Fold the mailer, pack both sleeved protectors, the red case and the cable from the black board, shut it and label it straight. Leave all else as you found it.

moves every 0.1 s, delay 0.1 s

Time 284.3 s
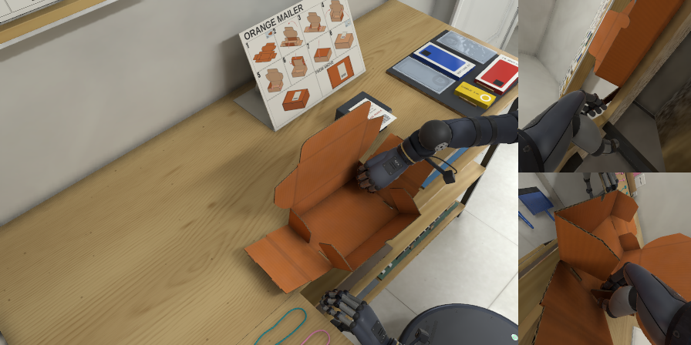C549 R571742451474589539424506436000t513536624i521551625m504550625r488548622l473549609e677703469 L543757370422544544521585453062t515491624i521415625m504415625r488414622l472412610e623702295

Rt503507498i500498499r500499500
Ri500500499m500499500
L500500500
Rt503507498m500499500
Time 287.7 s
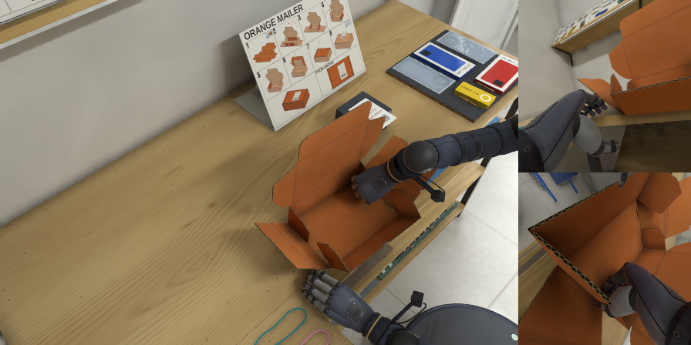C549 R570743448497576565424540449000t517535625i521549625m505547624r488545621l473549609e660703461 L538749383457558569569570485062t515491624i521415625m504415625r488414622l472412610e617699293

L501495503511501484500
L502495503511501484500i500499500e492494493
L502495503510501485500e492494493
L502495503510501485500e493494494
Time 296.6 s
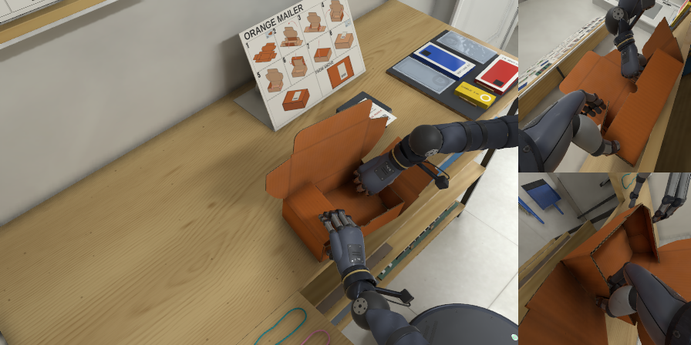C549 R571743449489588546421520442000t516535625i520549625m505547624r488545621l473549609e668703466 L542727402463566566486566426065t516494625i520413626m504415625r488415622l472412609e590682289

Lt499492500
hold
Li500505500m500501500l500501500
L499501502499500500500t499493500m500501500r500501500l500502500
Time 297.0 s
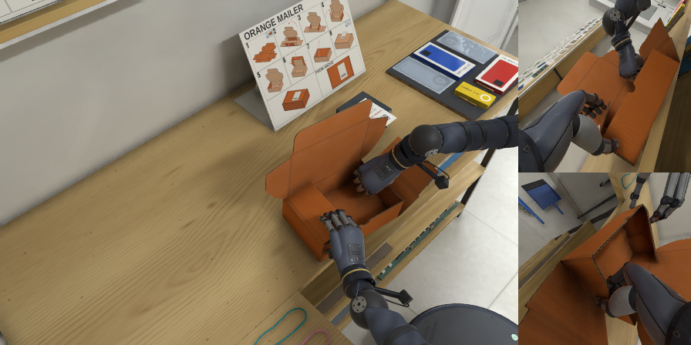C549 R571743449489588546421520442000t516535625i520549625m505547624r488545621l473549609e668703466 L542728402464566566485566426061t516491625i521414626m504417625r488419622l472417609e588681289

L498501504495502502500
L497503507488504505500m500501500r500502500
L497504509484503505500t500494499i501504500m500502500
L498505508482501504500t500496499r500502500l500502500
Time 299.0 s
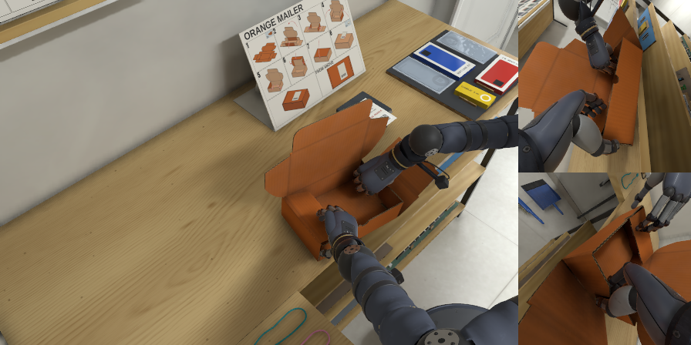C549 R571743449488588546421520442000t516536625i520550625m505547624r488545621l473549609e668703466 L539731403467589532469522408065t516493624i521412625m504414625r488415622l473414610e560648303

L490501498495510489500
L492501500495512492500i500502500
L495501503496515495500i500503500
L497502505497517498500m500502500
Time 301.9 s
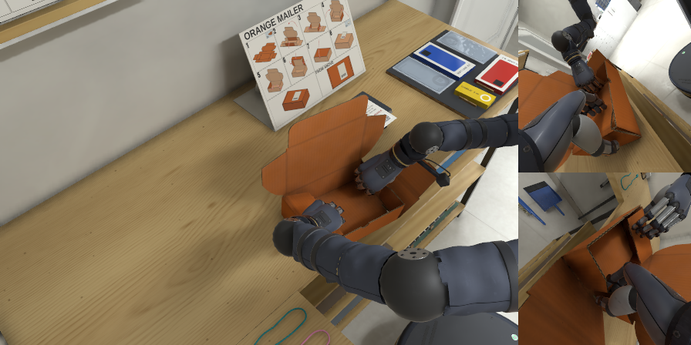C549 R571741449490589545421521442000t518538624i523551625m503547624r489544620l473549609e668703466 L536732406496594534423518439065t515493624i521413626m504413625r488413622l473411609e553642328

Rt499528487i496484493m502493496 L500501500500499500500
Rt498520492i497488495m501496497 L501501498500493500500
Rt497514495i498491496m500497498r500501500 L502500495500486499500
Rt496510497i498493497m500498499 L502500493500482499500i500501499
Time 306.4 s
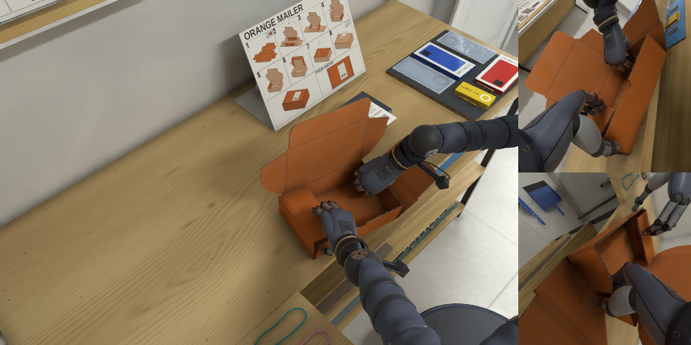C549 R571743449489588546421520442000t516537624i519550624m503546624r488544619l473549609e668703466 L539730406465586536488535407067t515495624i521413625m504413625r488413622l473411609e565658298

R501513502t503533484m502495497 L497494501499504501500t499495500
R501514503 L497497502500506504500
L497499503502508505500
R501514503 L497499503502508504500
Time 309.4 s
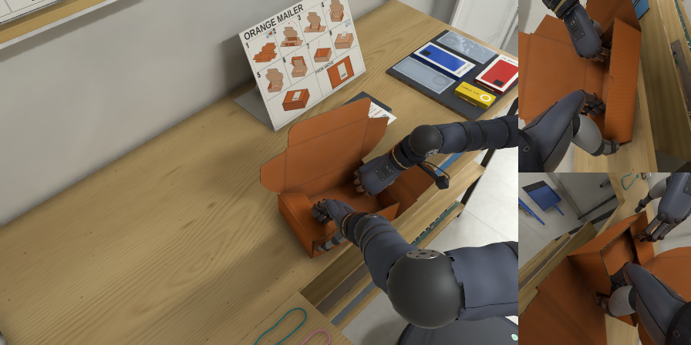C549 R571743449489588545421520442000t516537624i519550624m504547624r488545620l473549609e668703466 L538732407448585507482497402065t515493625i520411625m504413625r488413622l473411609e553634323

L499502497500504500500t500506500i501500501m500494500r500494500l500497499
L498502495501508500500i501499500l500496499
L496502494501511499500i501500500l500497499
L494502495500513496500
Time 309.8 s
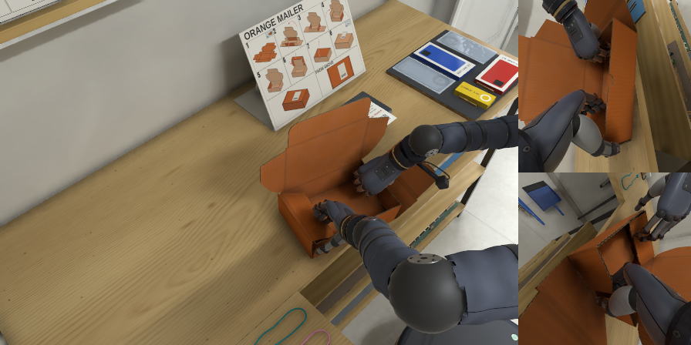C549 R571743449489588545421520442000t516537624i519550624m504547624r488545620l473549609e668703466 L537733406449585511476498403075t515498625i521408626m504408625r488408622l472408608e553635321

L493502496499514494500
L493501497498515493500
L493501499497517493500
L492501501497518494500i500504500
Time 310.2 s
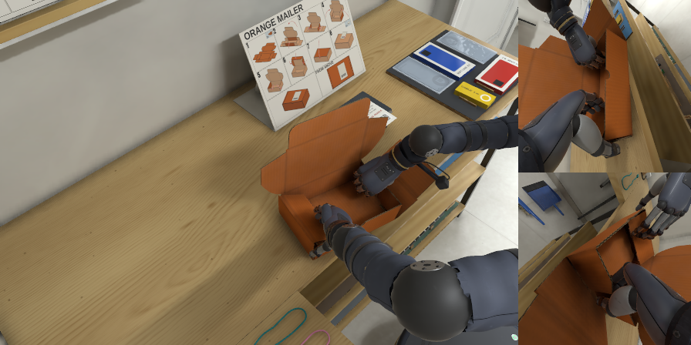C549 R571743448489588545421520442000t515537624i519550624m504547624r488545620l473549609e668703466 L536733404458589520457500410076t515499625i521407625m504408625r488407622l472406607e553633319

L492501502497518494500
L492501504496518494500e499504518
L493501505496517495500i500502501e499510518
L493502505497517497500e500514516
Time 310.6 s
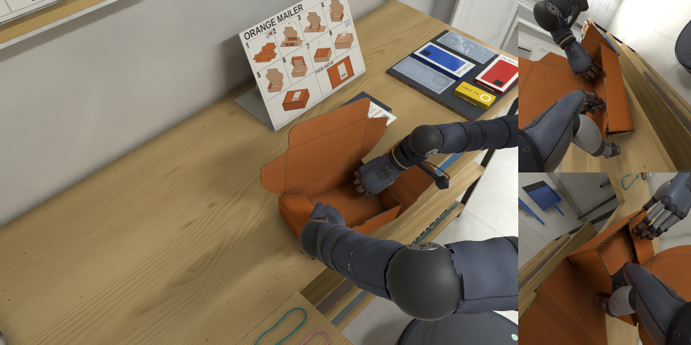C549 R571743448489588545421520442000t515537624i519550624m504547624r488545620l473549609e668703466 L534733405473593526434501425076t515499625i521409625m504408625r488407622l472406607e553633326

L494502505498517498500e501515515
L495501505498516499500i500502500e501515515
L496501503499510500500
L498502502
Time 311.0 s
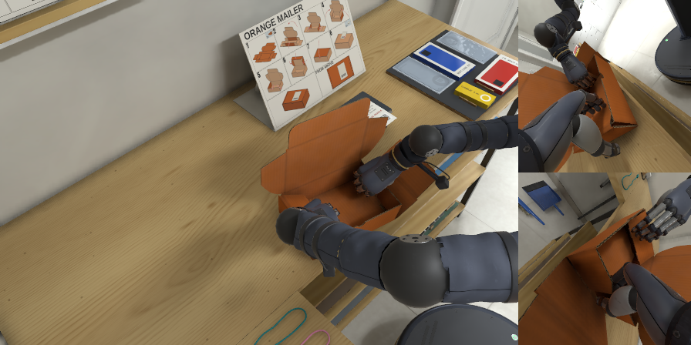C549 R571743448489588545421520442000t515537624i519550625m504547624r488545620l473549609e668703466 L532733407483594528417502444076t515499625i521408626m504408625r488407622l472406607e553639332

hold
hold
L499501500499499500500t500498500i500504500m500504500r500502500l500503501
L500502500498497500500t500496500m500505500r500504500l500504502
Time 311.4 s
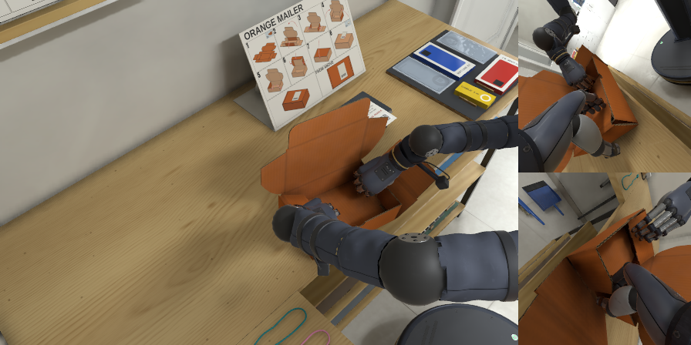C549 R571743448489588545421520442000t515537624i519550624m504547624r488545620l473549609e668703466 L532733407484594529416502447076t515499625i521408626m504408625r488407622l472406607e553640333

L502502501i500504500m500505500
L502501501499499500500t500496500i501505500m500505500r500504500l500507501
L502501501t500496500i501505500m500505500r500504500l500504500
L502502501499499500500t500496500i501505500m500505500r500504500l500501499
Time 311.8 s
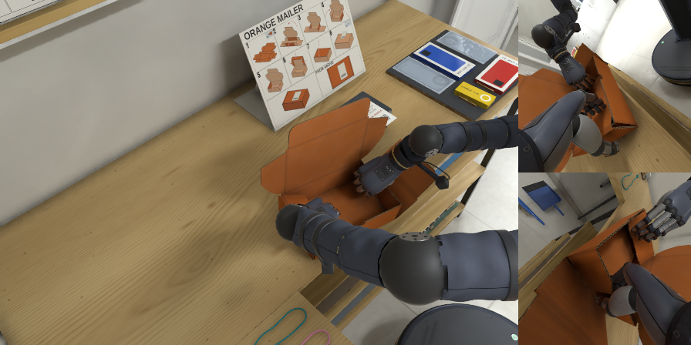C549 R571743448489588545421520442000t515537624i519550624m504547624r488545620l473549609e668703466 L533733407483595526417501444068t515495625i520411625m504413625r488411622l473413610e553639333

L501503501498499500500t500496500i500505500m500505500r500504500l499498498
Rt504532485 L500504501496499501500t500496500i500505500m500505500r500505500e500501502
R501507502 L499506501494498502500t500496500i500505500m500505500r500505500
R501505502 L498507500494498502500t500496500i500499500m500499500r500505500l500503499
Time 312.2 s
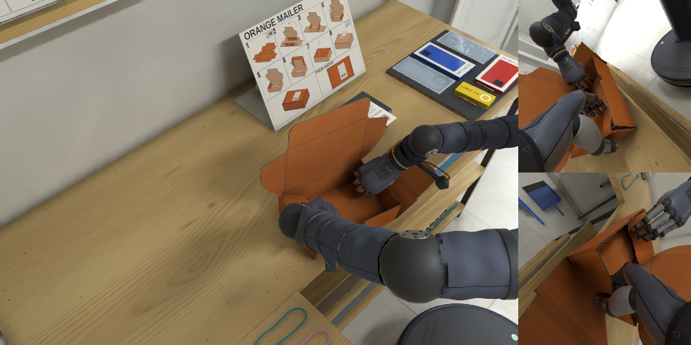C549 R571743448489588545421520442000t515537624i519550624m504547624r488545620l473549609e668703466 L534734407482596523418498443058t515490625i521416625m504419625r488417622l473416610e553638333

R501504502 L497507499495499500500t500496500i500498500r500505500l500506500e501502505
R501502502 L497506499497498498500t500496500r500505500l500506500e500509504
R501501502 L497506499498498495500t500496500r500506500l500506500e502512503
R500500502t504530486i500482492m501492496 L496506499498498494500t500496500r500506500l500506500e502514506
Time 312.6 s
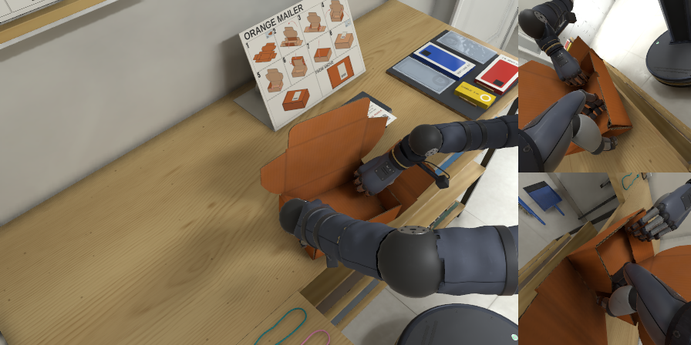C549 R571743449489588545421520442000t516538624i519552625m504548624r488545620l473549609e668703466 L533736406482597516420495441054t515485625i521415625m503417625r488423622l472421609e553639335

R500499501 L496507499498497494500t500496500r500501500l500506500e503513505
R500500501 L496507500498497494500t500496500l500506500
L495506499499497493500t500496500l500506500
L495506499500498493500t500496500l500505500
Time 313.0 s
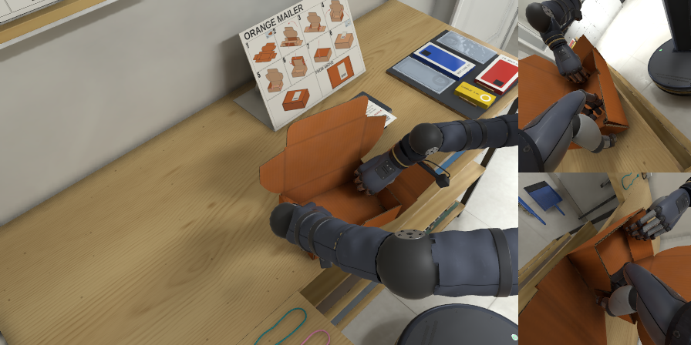C549 R571742449490588545421521442000t517538624i523551625m504547624r488545620l473549609e668703466 L532739406490599513422501438049t515481625i521415625m504418625r488425622l472428609e554645337

L495505498499503496500t500496500l500505500
Rt502531485i497481490m501492495 L497504498498508500500t500496500l501500500
L497503498498511502500t500496500l500499500
L498503499499512503500t500496500
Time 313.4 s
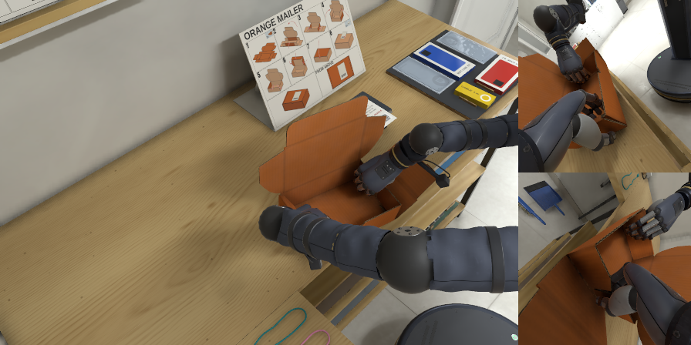C549 R571742449490588545421521442000t517538624i522551625m503547624r488545620l473549609e668703466 L531740405497599512419505441045t515476625i521415625m504418625r488424622l472431609e555649342

Ri499482491m503491495 L498502499499511503500t500496500
L498502498498511502500t500496500
Lt500496500
Lt500496500
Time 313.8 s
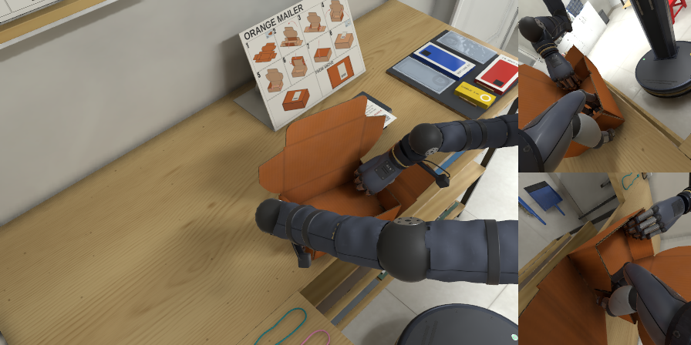C549 R571742449490588545421521442000t516538624i522551625m502547624r488545620l473549609e668703466 L530741404495599512410501456040t515471625i521415625m504418625r487423622l472430609e557651348

L499501500500500500500t500497500
Lt500496498i500503500m500502500r500499499l500490500
Ri497481490 Lt501485494i500510499m500505499
Rt502524490i497485493m502493496 Lt502474490i500516499m501508499r500501499
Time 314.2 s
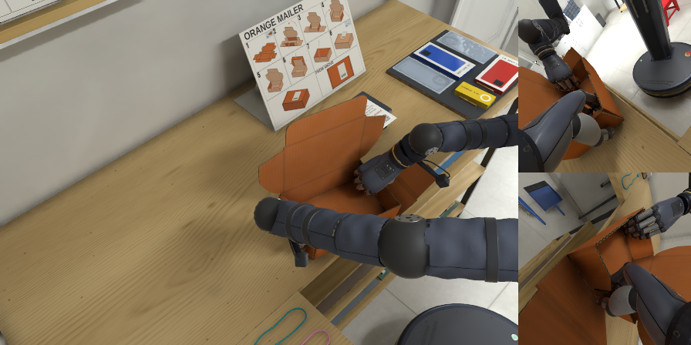C549 R571742449490588546421521442000t516538624i522551625m502547624r488545620l473549609e668703466 L530741404495599511409501458037t515468625i521416625m504418625r487423622l472428609e557652349

R500500500t500508498i499495498m501498499 Lt502481493i500512499m501506499r500503500
R500498500t500499500i500501500m500501500r500501500l500501500 L501499501t500490497m500503500r500502500l500502500
R500495499t499499499i499503500m499503500r500503500l500503500 Lt499495498i500506499
R501493498499500500500t499498499i500503500m499504500r500504500l500504500 Lt499496499r500501500
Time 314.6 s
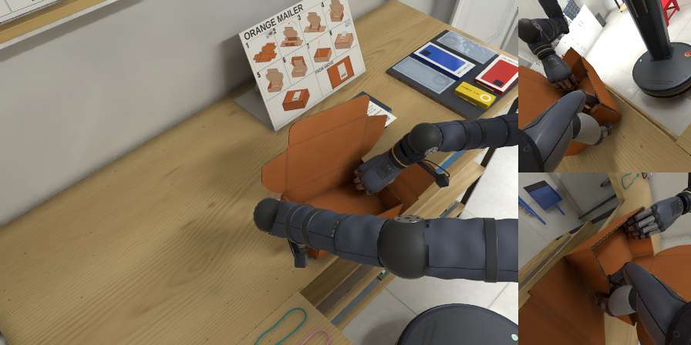C549 R571742449490588546421521442000t517536625i522552625m503547624r488545620l473550609e668703466 L530741404495599511409501458022t517459622i521422625m504423625r487425621l472421609e557652348

R506493492492501499500t499497499i500504500m499505500r500504500l500505500 Lt499497499i500505500l500502500
R511493485485502498500t499491500i500511500m499511501r499512502l500516500 Li500504500m500501500
R514494481481503498500t499493500i499510500m500511501r499516503l499513500 Lt500497499i500503500r500501500
R514496481481504497500t499498500i499507500m502508501r499513502l500508500 Lt500497500
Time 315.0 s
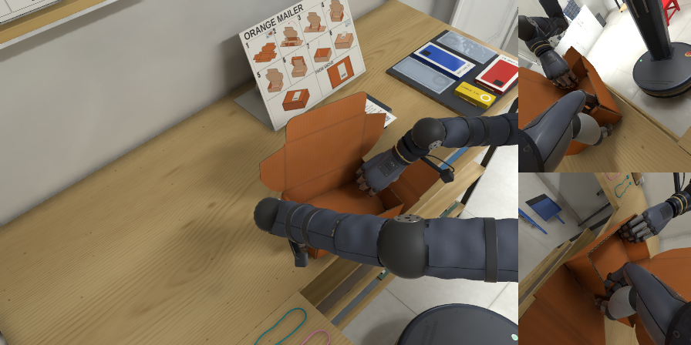C549 R574739445492593535421515441009t516531624i522557625m502553624r488551620l473557610e670703466 L530741404495599511409501458023t516461622i521422625m504423625r487426621l472424609e557651348

R514499482481503497500m502506501r500507500l500503500 Lt500498500
R513500482482503498500e514505491
R508501489489502498500 Lt500497499l500501500
Rm501501500
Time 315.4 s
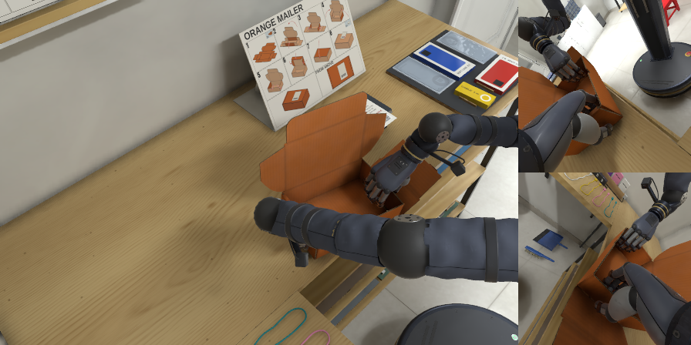C549 R580739436497600508418502443020t515529624i521564625m503563625r487564621l473567610e676705464 L530741404495599511409500458024t516462623i521422625m504423625r487426621l472424609e557651348

R500500500
hold
hold
hold
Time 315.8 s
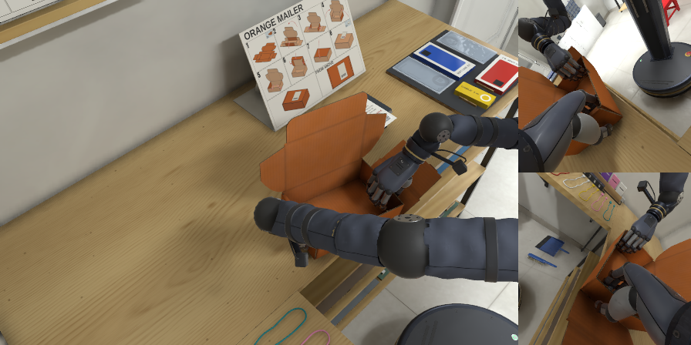C549 R581739435498600505418501443020t515529624i521564625m504564625r487564621l473567610e676705463 L530741404495599511409500458024t516462623i521422625m504423625r487426621l472425609e557651349

R501500500
R502499499 L501499499
hold
hold
Lm500501500
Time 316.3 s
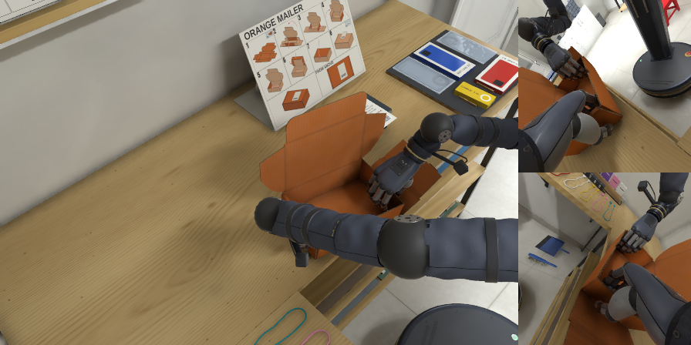C549 R581739435498600505418501443020t515529624i521564625m504564625r487564621l473567610e676705463 L530741404495599511409500458024t516462623i521422625m504423625r487426621l472425609e557651348

hold
R501501501t500504500i500495500m500495500r500496500l500494500
R502501501
R504501501500499500500t500504500i500495500m500495500r500496500l500494500
R504501501t500504500i500495500m500495500r500496500l500494500 L500500500
R503502501500499500500i500495500m500495500r500496500l500494500
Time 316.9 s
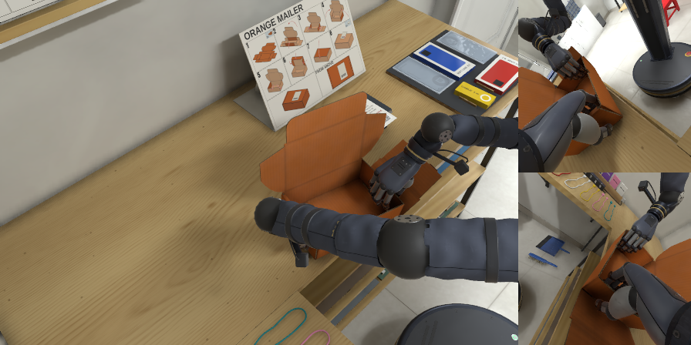C549 R582739435498600505418501442012t515533624i521560625m504560625r487561621l473561610e677705464 L530741404495599511409500458024t516462623i521422625m504424625r487426621l472425609e557651348

R502501500t500504500i500495500m500495500r500496500l500494500 Lm500502499
Rt500504500i500494500m500495500r500495500l500496499
Rt499504500m500495500r500495500
Rt500504499i499497499m500499500r500493500l500496500
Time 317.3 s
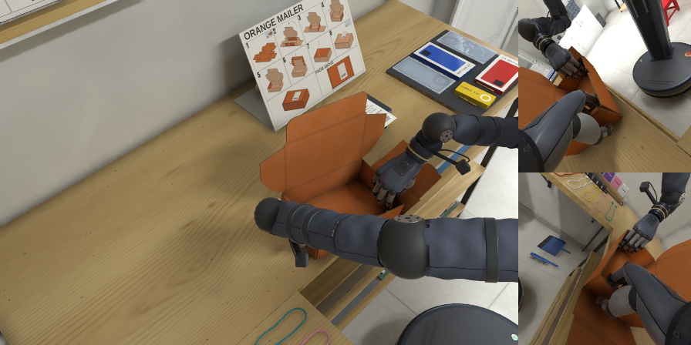C549 R583739435498600505419501442003t516536624i522555626m504554625r487556621l473554609e678705464 L530741404495599511409500458023t516462623i521423625m504424624r487426621l472425609e557651348

Rt501516494i499491496m500498498
Rt503526487i498485492m500495496
Rt504529485i498482491m500493496
Rt503528486i498480491m501492496r500498500l500499500
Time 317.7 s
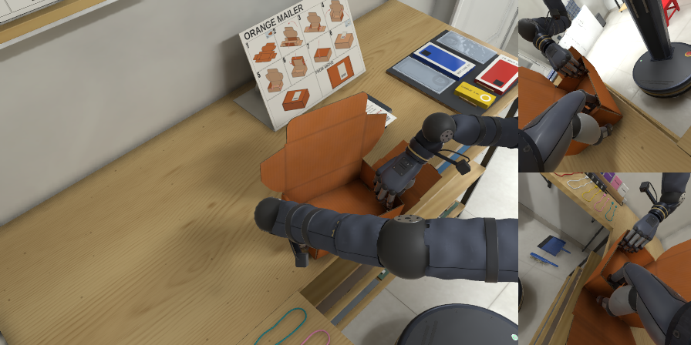C549 R583739435498600505419501442000t516540623i521554626m504552625r487549622l473550610e678705464 L530741404495599511409500458023t516462623i521423625m504424624r487426621l472425609e557651348

Rt503527487m501492496
Rt500527487i493480491r501495498
R500501501499499500500r501495497
R500502502497500499500
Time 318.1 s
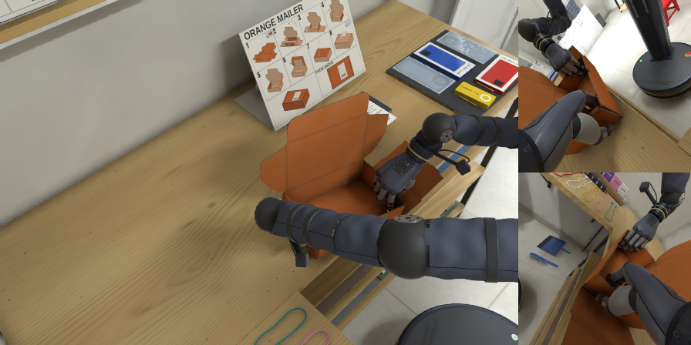C549 R583739435498600505419501442000t518541623i524554626m505551624r487548622l473550610e678705464 L530741404495599511409500458023t516461623i521422625m504424624r487426621l472425609e557651348

R499503502496500497500
R499503502495500497500
R499504502496500498500i497480490m500494497r501498499
hold
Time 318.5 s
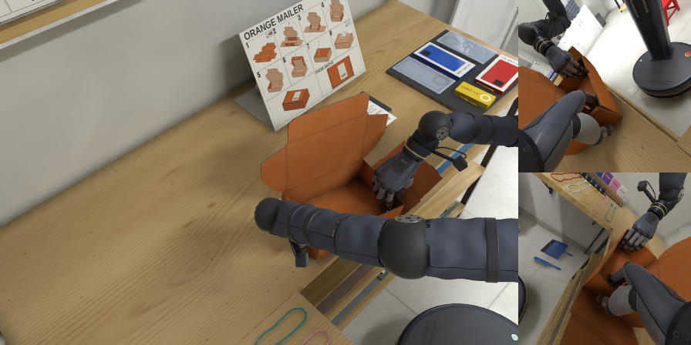C549 R583740436500600499419500442000t517540623i522554626m504550624r487546620l473550610e677705465 L530741404495599511409500458023t516462623i521423625m504424624r487426621l472425609e557651348

hold
R500502501
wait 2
R500502500500500499500 Lt500494499i499505500r500501500
R499502500t500527486r500498499 L499499500t501485494i499510498m501504499r500502500
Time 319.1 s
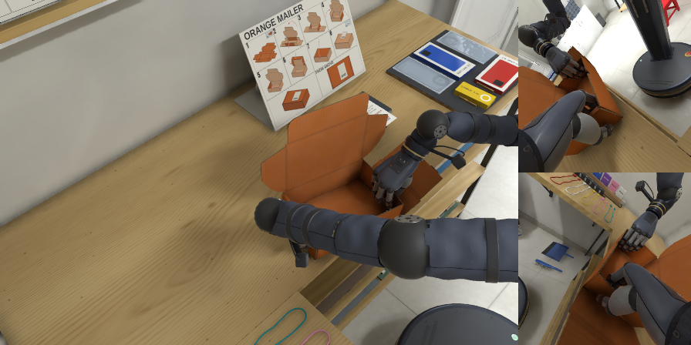C549 R582740436501600497419499442000t517540623i523554626m504550624r488547621l473550610e677705465 L530741404495599511409500458023t516462623i521423625m504424624r487426621l472425609e557651348

R498502500 Lt503475488i499515496m501507498r500504500
L499499499
R499502500 L499499499i500515497m500508498r500504499l500502500
Lt503478490
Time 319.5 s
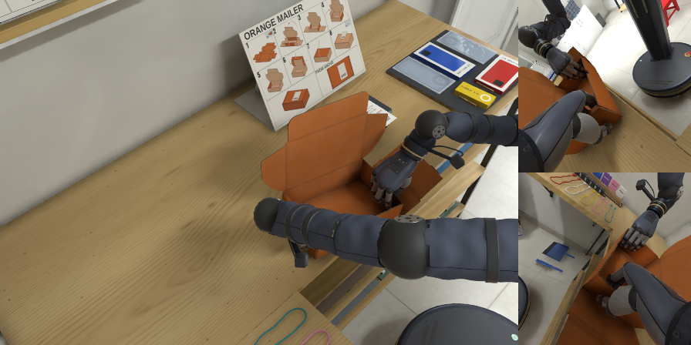C549 R582741436502600497419500441000t517540623i523553626m504550624r487547621l473550610e676705465 L529741404495599511409500458017t516458622i520426624m505426623r487428621l472425609e557651348

L499500500
L499500500r500503500
Rt499528487r501496498 Li500513497m500506499
L500499500
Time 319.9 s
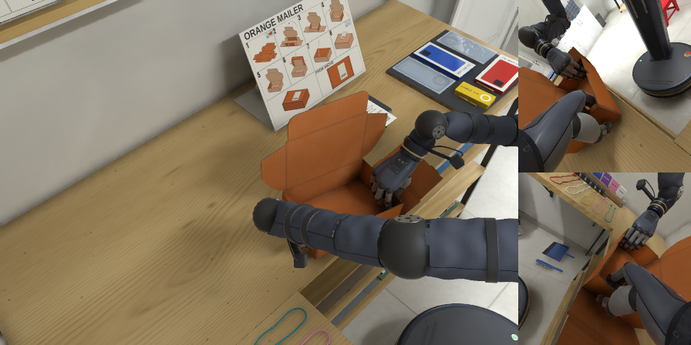C549 R582741436502600497419500441000t517540623i523553625m504550624r487548621l473550610e676705465 L529741404495599511409501458014t516456622i521427624m504428623r487430621l472427609e557651348

Li500513497r501504499l500502500
hold
hold
Lt502480491i499513497m500505499
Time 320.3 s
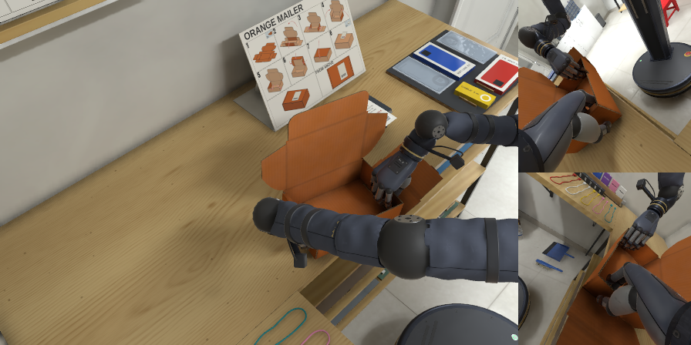C549 R582741436502600497419500441000t516540624i523553625m504550624r487548621l473550610e676705465 L529740403495599511409500458012t516456622i521429624m504429623r488431621l472428609e557651348

hold
Lm500505499
L500500501t503480491m500505499l500501500
Li500512497r500503500
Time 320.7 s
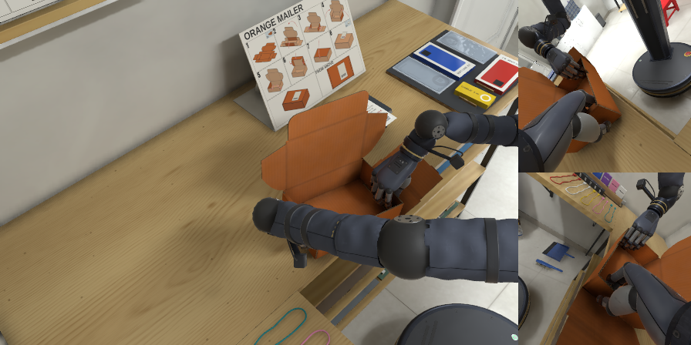C549 R582741436502600497419500441000t516540624i523553625m504550624r487548621l473550610e676705465 L529740403495599511409500458010t515455622i521430624m504431623r488432621l472429609e557651348

Lm500506498l500502500
Lt503480491i500512497r500503499
Li499512497r500504499
Lm500505499
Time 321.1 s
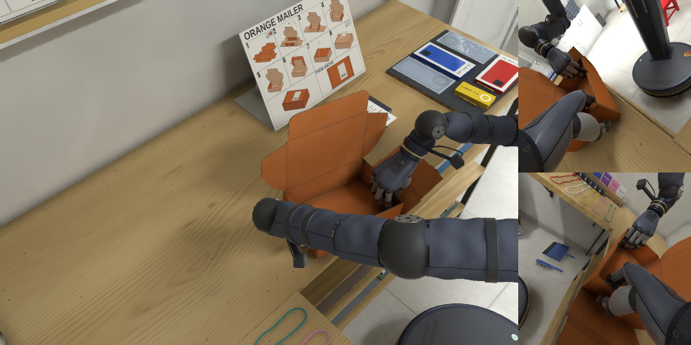C549 R582741436502600497419500441000t516540624i523553625m504550624r487548621l473550610e676705465 L529740403495599511409500458006t516453622i521432624m504432623r488433620l472430609e557651348

Li499512497l500501500
Lt503482491m500505499r500502500l500502500
Lt503481491
hold
R502501499 L503500500r500503500 B501500500
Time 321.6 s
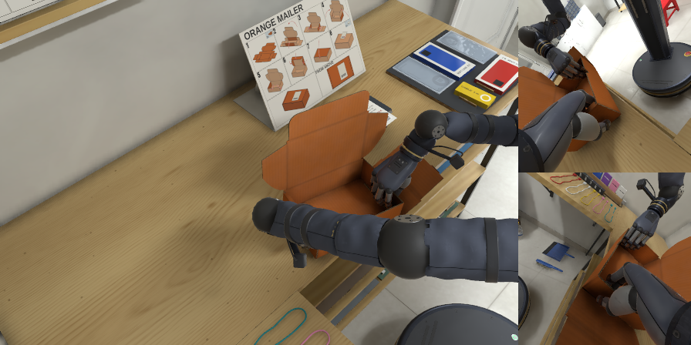C549 R582741436502600497419500441000t516540624i523552625m504551624r487548621l473550610e676705465 L529740403495599511409500458004t515453622i520433624m504434623r488434621l472432609e557651348

R504501498 L505500499i500512496m500506498l500501500 B504500500
R506501496 L507500497t503480490r500503499 B507500500
R508501495 L509500496r500504499 B510500500
R510501494 L510500495 B512500500
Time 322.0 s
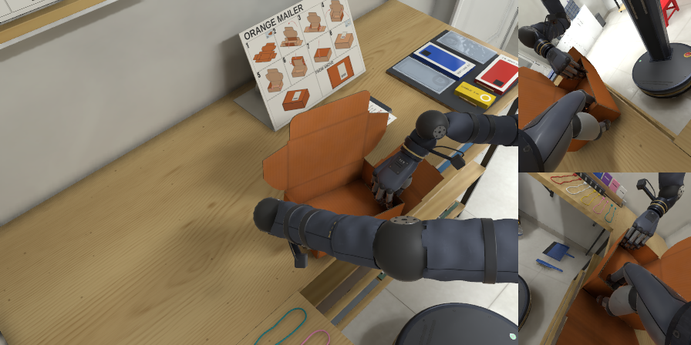C549 R582741436502600497419500441000t516539624i522552625m504551624r487548621l473550610e676705465 L529740403495599511409500458004t515453622i520434624m504434623r488435621l472433609e555650346

R511501493t499528486i497481490m501494497r502494497 L512499494500500500500 B513500500
R512501493 L513500494 B514500499
R513501493 L513500493 B515500499
R512501494 L513500494 B514500500
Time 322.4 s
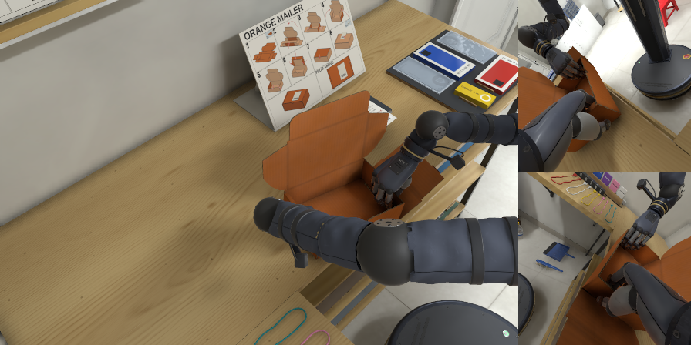C549 R582741435502600497419500441000t515539624i521552625m504551624r488548621l473550610e676705467 L529740403495599511409500458004t515453622i520434624m504434623r487435621l472433609e548646343

R511501495 L512500495 B513500500
R510501495i499482492m500495498r501495497 L511499495 B511500500
R508501496 L509499496t503481491r501504498 B509500500
R506501497 L506500497 B507500500
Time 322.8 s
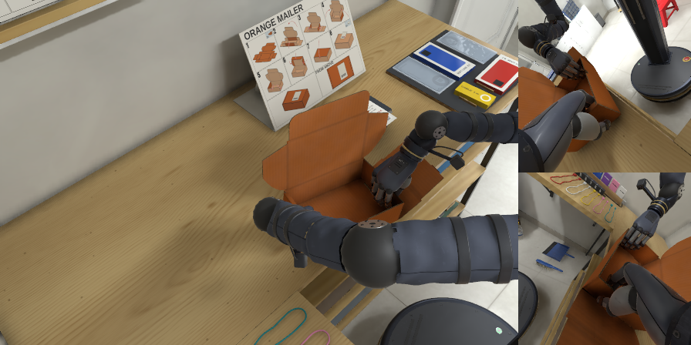C549 R582741436502600497419500441000t515539624i520552625m504551625r488549621l473550610e676706469 L529740403495599511409500458004t515453622i520434624m504434623r487435621l472433609e542644341

L504500499
R501501500
L501499500
Lr500503499
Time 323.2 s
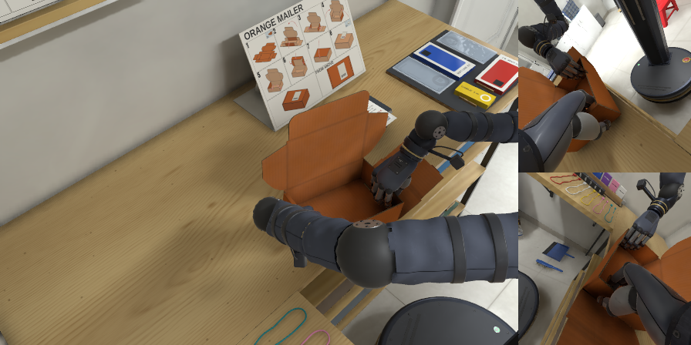C549 R582741436502600497419500441000t515539624i520552625m504551625r488549621l473550610e675706470 L529741404495599511409500458004t515453622i520434624m504434623r488435621l472433609e540643340

Rt501528486i499482491m501494496
hold
hold
R498500503500498500500 L500500500500498500500r500504499
R495500507500496500500m499494498 L500500499500496500500
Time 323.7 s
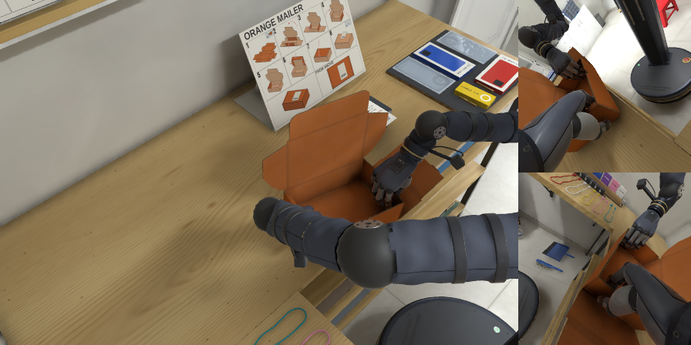C549 R582741436502600497419500441000t515539624i521552625m505551624r488549621l473550610e675706470 L529740403495599511409500458004t515453622i520434624m504434623r488435621l472433609e540643340

R493500511500494500500 L500500499500494500500
R491500512500493500500 L500500500500493500500
R489500514501493501500 L500501500500492500500
R489500514501492501500 L500501500500491500500
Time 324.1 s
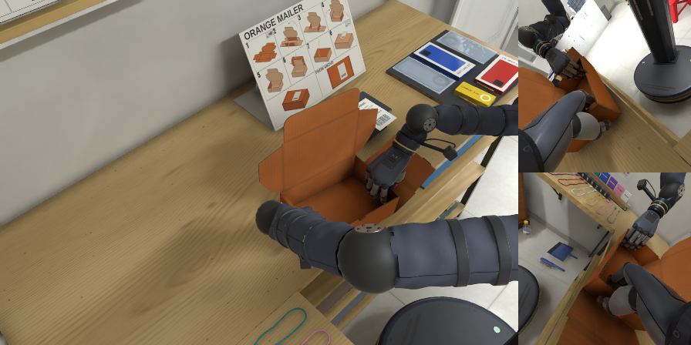C549 R579741440502600497425500434000t515539624i521552625m503551625r488549621l473550610e671704474 L529740403494599510414500450004t515453622i520434624m504434623r488435621l472433609e540643338

R490500513501492501500t502528486m501493496 L501501500500491500500
R490500512501492500500 L501500500501492500500
R492500510501494500500 L501501501501494500500
R493499508500496501500 L500501501500495500500
